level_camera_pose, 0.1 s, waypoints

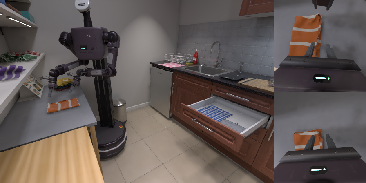R -810 488 1093, -22 89 -39, -50 24 83, 40. L -665 488 1186, -44 76 -48, -50 24 83, 40. Base. Camera 1356, -1 39 92, 100 2 0
R297622523478589461450524583040 L334622546456576452450524583040 B500500500

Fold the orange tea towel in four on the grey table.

R298622522478589460450525583040 L335622545456575451450524583040
